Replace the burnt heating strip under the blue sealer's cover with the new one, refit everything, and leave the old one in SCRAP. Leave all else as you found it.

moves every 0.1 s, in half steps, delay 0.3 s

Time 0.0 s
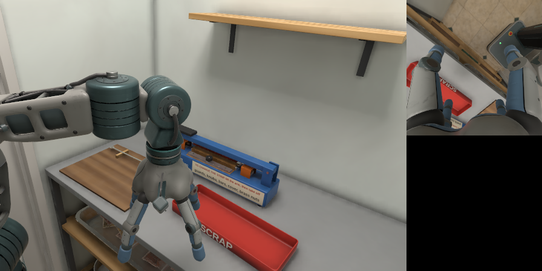C526 R491603358500600500424500565160t500407658i593500658m500593658r407500658e421547344

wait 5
Re491498505
hold
Re501502493
R503494501t500512500i488500500m500488500r512500500e508508477
R498492505503502498500e508512470
R494492513505504497500t500511499i489500499m500489499r511500499e504516479
R490488522507506496500t500510499i490500499m500490499r510500499e505516493
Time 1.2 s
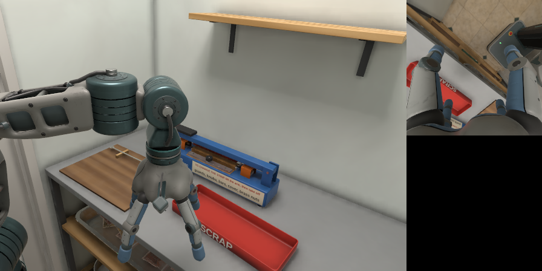C526 R491603358500600500424500565160t500407658i593500658m500593658r407500658e421548342

R483478539511510496500t500512500i489500500m500489500r511500500
R481470552515514494500t500512500i488500500m500488500r512500500
R478464563518518492500t500513500i488500500m500488500r512500500
R477460566520520491500t500512500i488500500m500488500r512500500
R476458567521518493500t500512500i488500500m500488500r512500500
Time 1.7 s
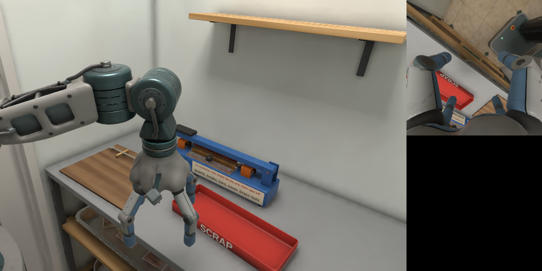C526 R489599364504600507428498570126t500429657i573500658m500573658r427500658e421552341

R477458566521518493500t500505500i488500500m500488500r512500500
R479458565522518494500t500505500i495500500m500495500r505500500
R477458564522518494500t500504500i495500500m500495500r505500500
R477460564523518496500t500507499i490500499m500490499r510500499
R477460566523518496500t500501500i499500500m500499500r501500500
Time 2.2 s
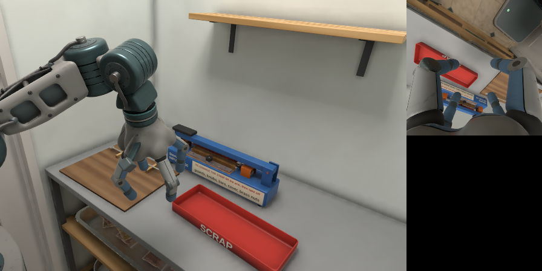C526 R483588382514596524441489580092t500444657i556500658m500556658r444500658e419554346

R479460565523516496500t500500501i499500500m500499500r501500500e492512523
R479458565523516496500t500499500m500502500r498500500e491518524
R477458564524516498500e489518525
R477460564524516498500e491514528
R479464560522514499500e492514527
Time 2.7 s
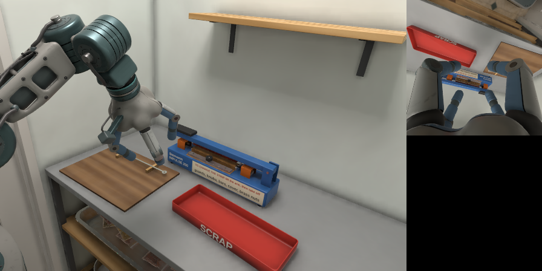C526 R477577400524588540454474585084t500448658i551500657m500551657r449500657e417556352

R483466551521512500500e496514525
R488474539516508500500e495512519
R491484526511506499500e497512515
R495492512
hold
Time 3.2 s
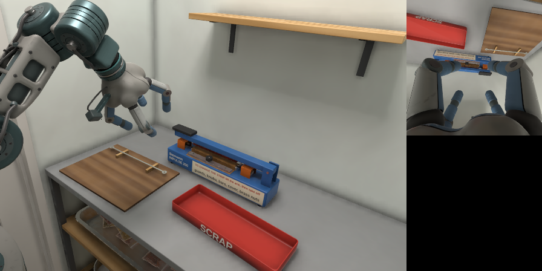C526 R472567416531579553465457584084t500449657i551500657m500552657r448500657e414559358

hold
hold
R500494500
R502480499e503484501
R502464499e501466502
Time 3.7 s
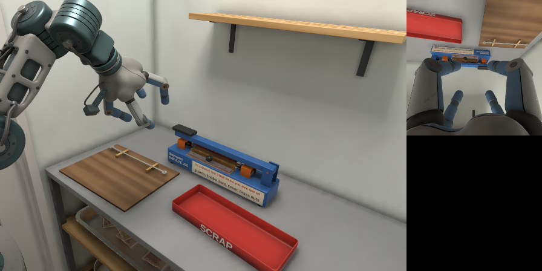C526 R471565419533577555467455583084t500449657i551500657m500552657r448500657e414560359

R500450500e501452502
R499446503e501448497
R501450502e501450497
R499454498e502454499
R499458498e501458502
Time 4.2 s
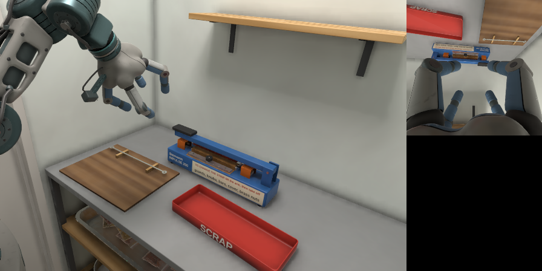C526 R471555419532577555467455583084t500449657i551500657m500552657r448500657e414550359

R500468500e499468507
Re501484506
hold
hold
hold
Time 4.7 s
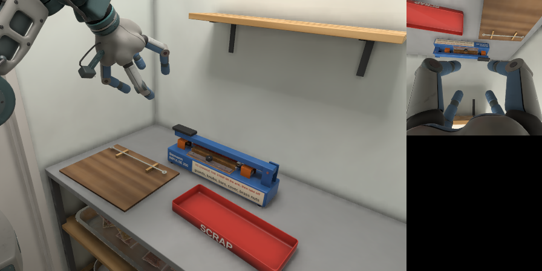C526 R471546418532577555466455583084t500449657i551500657m500552657r448500657e414541359

hold
hold
B500500507
R500498500 B500500521
R499498503 B500500538
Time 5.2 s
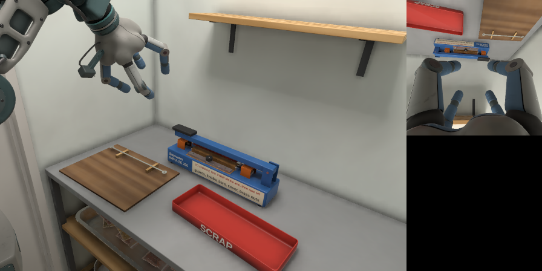C526 R471546418532577555467455583084t500449657i551500657m500552657r448500657e414541359

B500500551
B500500560
R498500501 B500500566
B500500568
B500500567
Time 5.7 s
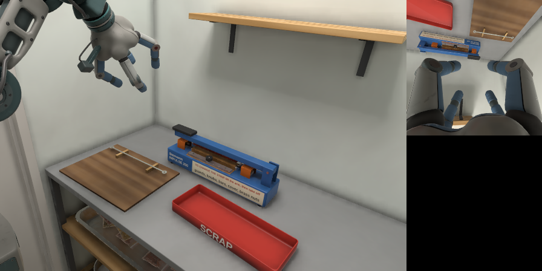C526 R460546434524577559454455577084t500449657i551500657m500552657r448500657e412540367

B500500561
B500500552
B500500540
R502500499 B500500526
B500500511
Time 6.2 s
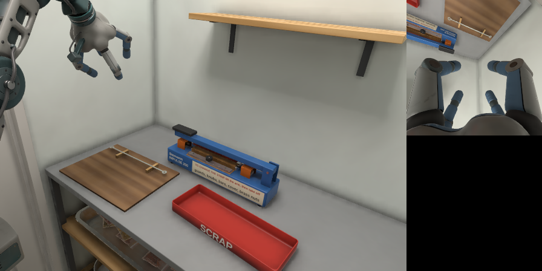C526 R437546455509577563437455563084t500449657i551500657m500552657r448500657e407540378

R503500498 B495500501
B485500499
B473500499
B462500500
R498498497 B454500500
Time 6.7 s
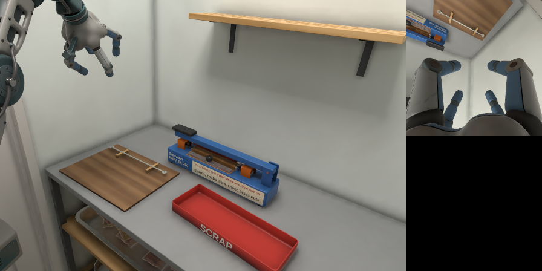C526 R431546456506577563434455560084t500449657i551500657m500552657r448500657e405541377

B447500500
B441500500
B438500500
B437500500
B438500500
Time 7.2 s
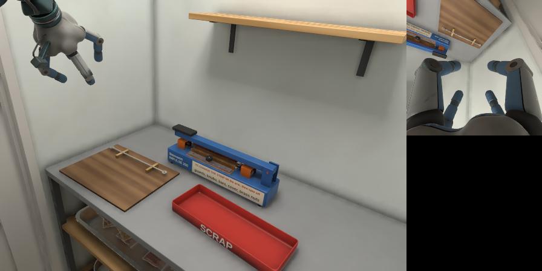C526 R424546429506577564434455560084t500449657i551500657m500552657r448500657e398540351

B442500500
B447500501
B454500501
B464500500
B474500500
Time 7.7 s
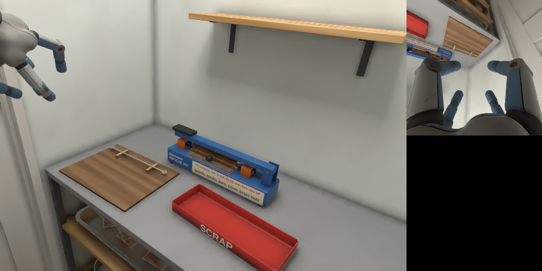C526 R416546397506577564434455560084t500449657i551500657m500552657r448500657e389540319

B485500500
B495500497
B500500487
B501500471
B501500455
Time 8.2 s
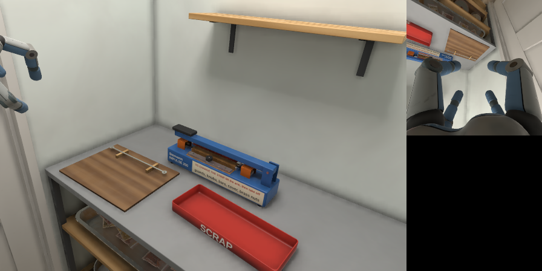C526 R412545384506577564434455560084t500449657i551500657m500552657r448500657e386541307

R502498496 B500500443
B500500436
B500500434
B500500437
B500500444
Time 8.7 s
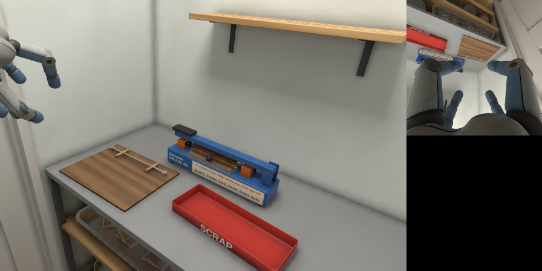C526 R431546371517577562446455571084t500449657i551500657m500552657r448500657e391540299

B500500455
B500500469
B500500485
R498500504 B503500497
B511500502
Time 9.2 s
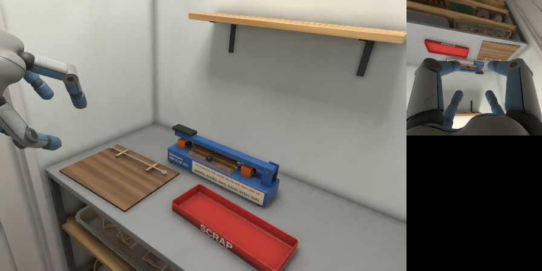C526 R447546352528577557461455580084t500449657i551500657m500552657r448500657e394540290

B522500502
B532500501
R504502502 B541500500
B548500500
B554500500
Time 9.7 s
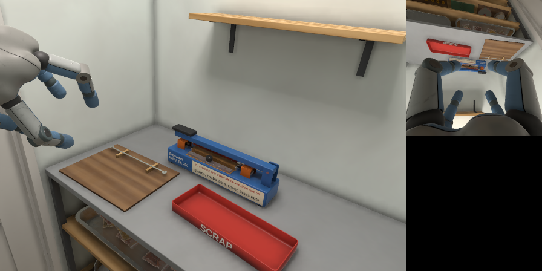C526 R453545359529577557461455580084t500449657i551500657m500552657r448500657e399540297

B559500500
B563500500
B565500500
B565500500
B564500500
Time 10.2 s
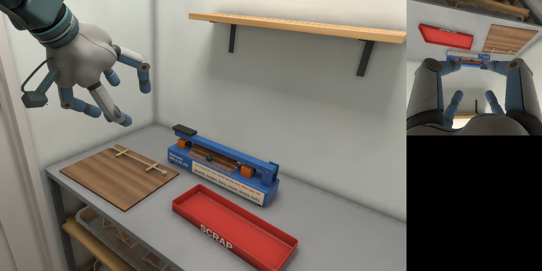C526 R471545385529577557461455580084t500449657i551500657m500552657r448500657e418540322

B561500500
B556500500
B549500501
B542500501
B534500500
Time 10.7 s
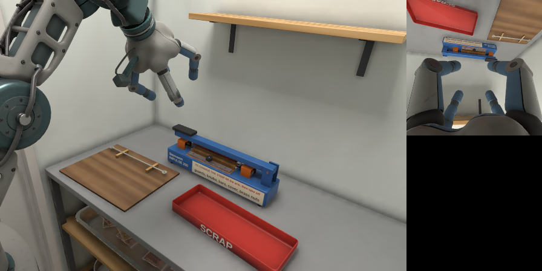C526 R492546413529577557461455580084t500449657i551500657m500552657r448500657e439540350

B524500500
B514500500
hold
hold
R503510505497500502500t500497500i503500500m500502500r498500500 B500500500
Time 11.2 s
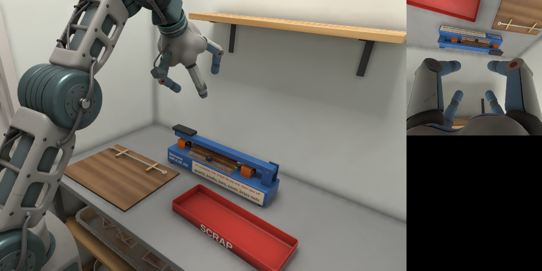C526 R502546426529577557461455580084t500449657i551500657m500552657r448500657e449540363

R509524516493502504500t500485500i515500500m500514500r486500500
R517540530491502508500t500474500i526500500m500526500r474500500
R520550535487504510500t500467500i534500500m500534500r466500500
R525560541484504512500t500476501i529500500m500529500r471500500
R528568546482504513500t500484500i518500499m500518499r482500499
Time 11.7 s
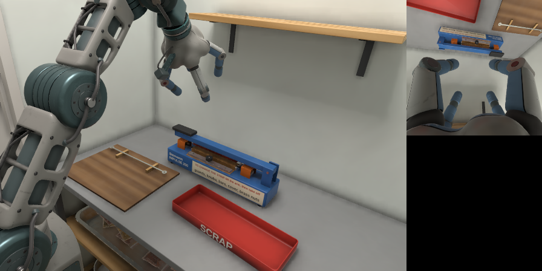C526 R504550430527580553463457583111t500434657i564500658m500564658r436500658e451541366

R528570546484506512500
R527568544483506510500
R527566547481506511500
R527568547481506511500
R527568547483504510500
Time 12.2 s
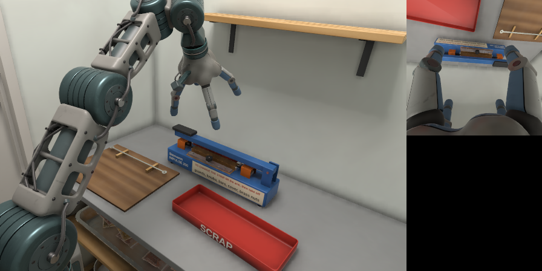C526 R511568441519590538472468590160t500406658i593500658m500593657r407500657e460544377

R527566544483504510500
R528568546483506510500
R528568549483506510500
R527568547483506510500
R527568544483506510500
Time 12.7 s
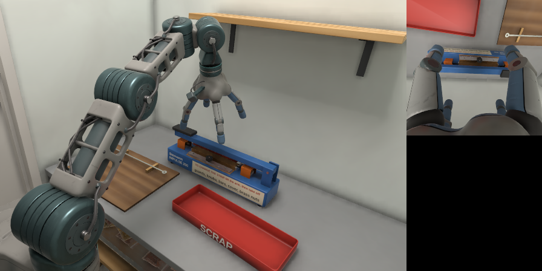C526 R518587453510597521479482596160t500406658i593500658m500593657r407500657e470548393

R526564542482506508500
R524558539483506507500
R517542530489504504500
R513528518493502504500
R508512507
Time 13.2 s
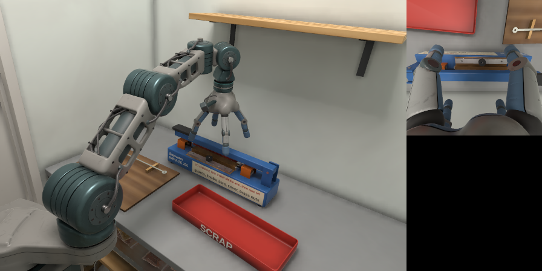C526 R525605464501600503485497599160t500406658i593500658m500593657r407500657e478552412

R504504502
hold
hold
hold
R501518502499500498500
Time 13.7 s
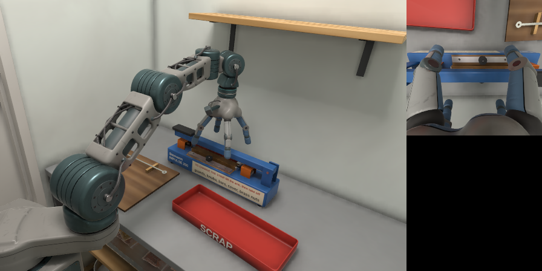C526 R526609466499600500486500599160t500406658i593500658m500593657r407500657e479553417

R501538502
R501556502
R501564502
R500568500
R500566500
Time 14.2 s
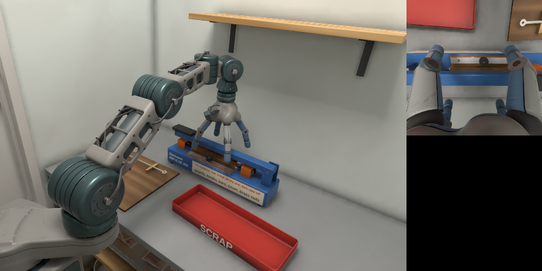C526 R527616467500600500486500599160t500406658i593500658m500593657r407500657e480560417

R500558500
R500546500
R500526500
R500508500
hold
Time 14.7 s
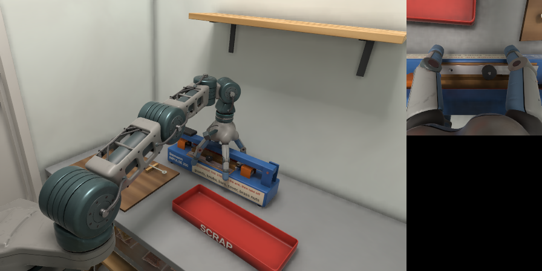C526 R527632467500600500486500599160t500406658i593500658m500593657r407500657e482576416

hold
R500500500t500506500i494500500m500494500r506500500
Rt500512500i488500500m500488500r512500500
Ri489500500m500488500r512500500
Rt500503500i493500500m500489500r511500500
Rt500507502i487500503m500488503r512500503
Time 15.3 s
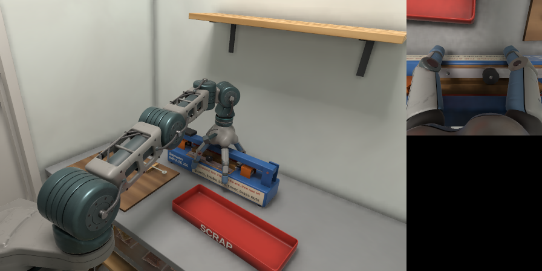C526 R527633467500600500486500599156t500413658i587500658m500587658r413500658e482577416

Rt500530503i455500502m500457502r543500502
Rt500551499i425500490m500429490r571500490
Rt500556496i417500483m500420483r580500483
Rm500420482r579500482
R498500497500504500500i419500482
R496500493500508500500
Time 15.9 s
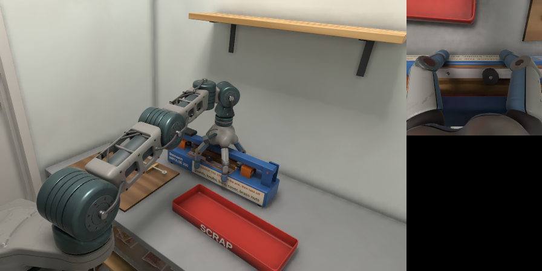C526 R527633467500600500486500599140t500420658i580500659m500579659r421500659e482577416

R492500486500512500500
R486500480500518500500
R482500476500522500500
R481500474500522500500
R485502474498522501500
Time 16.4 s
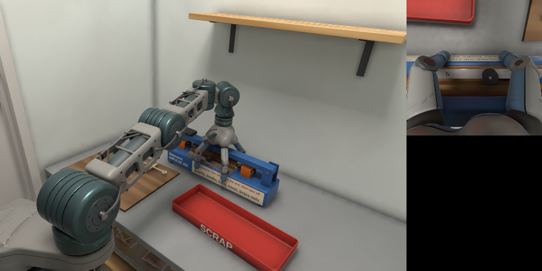C526 R526633467501600500487500599138t500421658i579500659m500579659r420500658e481577415

hold
hold
hold
Rt500540500i437500493m500437493r563500493
R493500483t500513501i478500502m500478502r522500502
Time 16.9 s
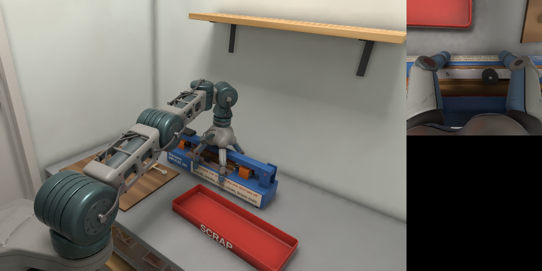C526 R525633465500600500490500600138t500422658i579500659m500579659r420500658e481577414

R492500486t500499500i501500500m500501500r499500500
R495500487t500497500i503500500m500503500r497500500
Rt500495501i504500501m500504501r497500501
Rt500487500i511500500m500510500r493500501
Ri512500499m500510499r494500501
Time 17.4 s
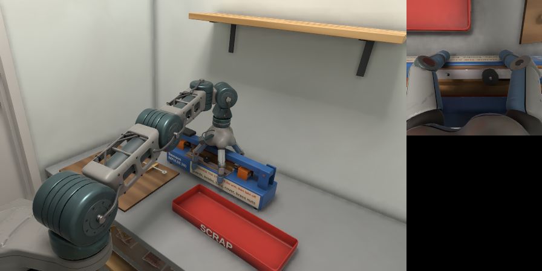C526 R524633464500600500493500600144t500420658i582500658m500584658r414500657e480577413

Ri508500499m500509499r496500501
R499500498t500498499i502500499m500502500
R497488499r502500501e498488505
R499470498500502500500m500498500r504500502e498474508
R497446499r505500502
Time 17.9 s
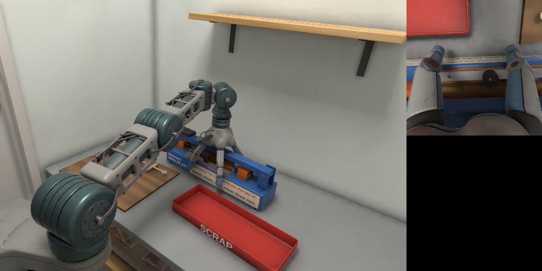C526 R524633463501600500497500600160t500407658i594500658m500596657r402500656e480577413

R499430498r503500501
R500420500r501500500
R500424500r500500499
R500440500
R500460500
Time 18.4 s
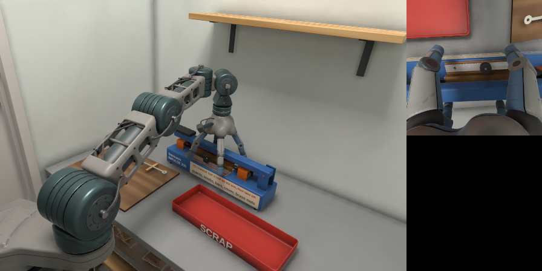C526 R524618463501600500498500600160t500406657i594500657m500593657r407500658e479562414

R500480500
hold
hold
hold
hold
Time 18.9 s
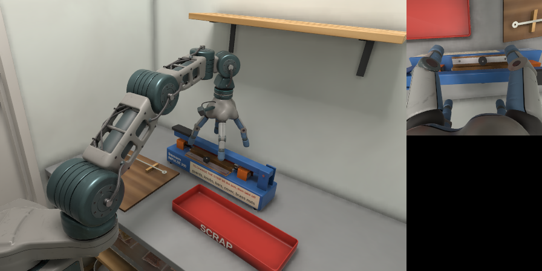C526 R524609463501600500497500600160t500406657i594500657m500594657r407500657e477553414

Re503498485
Re505498476
Re507498475
Re508500477
hold
Re509496483
Re509488483
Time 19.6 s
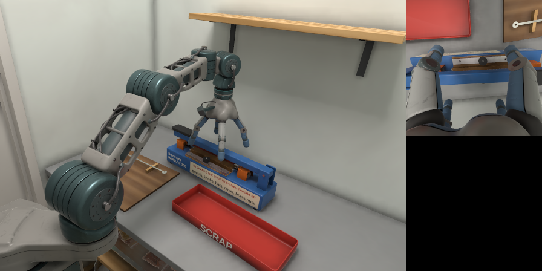C526 R524609463501600499498501600160t500406657i594500657m500594657r407500657e478552409

Re504482491
Re497478499
R497496502502500499500t500508500i491500500m500492500r508500500e489472501
R485490506504502495500t500512500i488500500m500488500r512500500e479472496
R464484514507502492500t500511500i489500500m500488500r512500500
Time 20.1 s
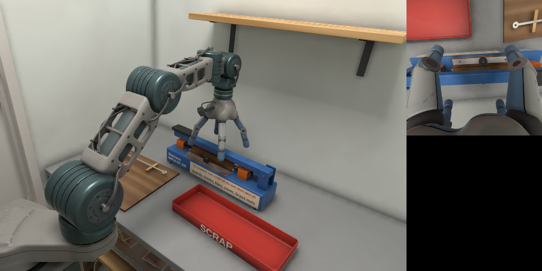C526 R524609463501600500498500600160t500406657i594500657m500594657r407500657e479547407

R439482526513502486500t500511500i489500500m500489500r511500500
R419484535517502481500t500511500i489500500m500489500r511500500
R407486539519502477500t500511500i489500500m500489500r511500500
R404486541519502477500t500511500i489500500m500489500r511500500
R405484543519502477500t500511500i489500500m500489500r511500500
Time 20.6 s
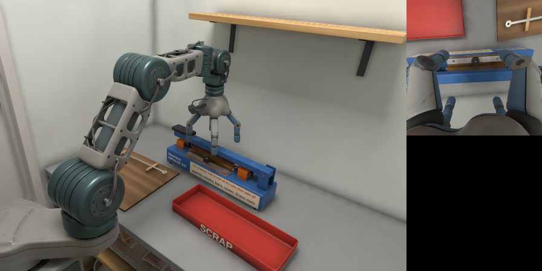C526 R514606468509599507499493600136t500423658i578500658m500578658r422500658e468538402

R405484543519502477500t500511500i489500500m500489500r511500500
R404486541519502477500t500511500i489500500m500489500r511500500
R410490540521502476500t500505500i489500500m500489500r511500500
R428500536522502474500t500505500i496500500m500496500r505500500
R449508531522500474500t500504500i495500500m500495500r505500500
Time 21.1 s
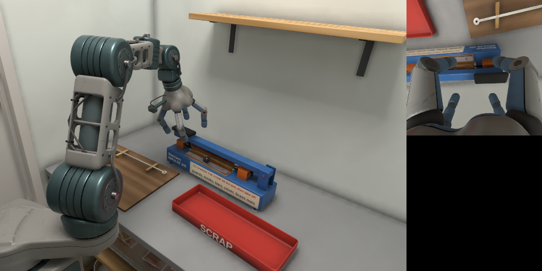C526 R489602479530592525498475597101t500441658i562500658m500561658r439500658e451531396

R464516525521500472500t500507499i490500499m500490499r509500499
R473520522521500472500t500502500i499500500m500499500r501500500
R480522521521500472500i500500499m500500499r500500499
R483524519523500471500i502500500m500502500r498500500
R485526518523500471500t500499500e461530536
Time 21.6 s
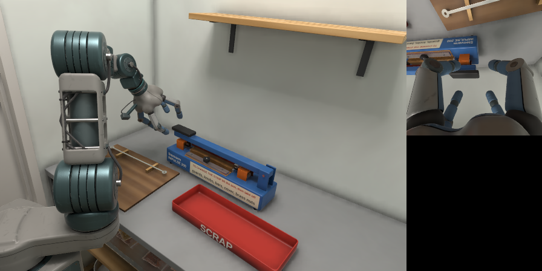C526 R474603488551575541490457590081t500450657i550500658m500550658r450500658e442531398

R486526515524500473500
R492524509523500476500
R494524506521498476500
R497520502517498481500
R499512498512498489500
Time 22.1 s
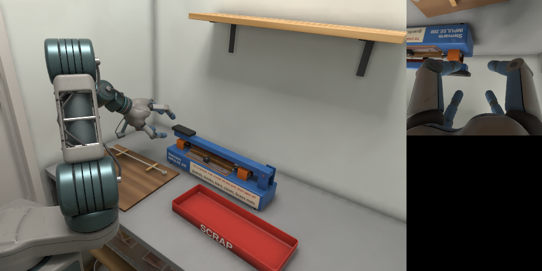C526 R471609493568550554477444579084t500449658i552500657m500552657r448500657e432538407

hold
R502502499502500499500
hold
hold
R513506511
